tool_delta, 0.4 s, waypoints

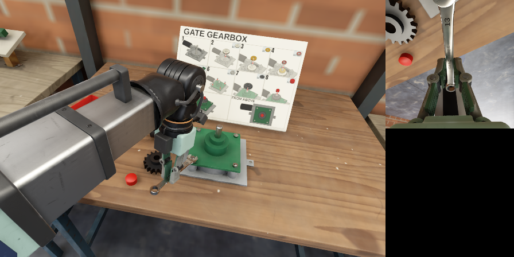R -24 428 304, -7 98 -19, 81 -6 -59, 12. Base. Camera 512, 4 68 74, 100 -6 0

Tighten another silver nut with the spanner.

R480510495500500495488 B500500500
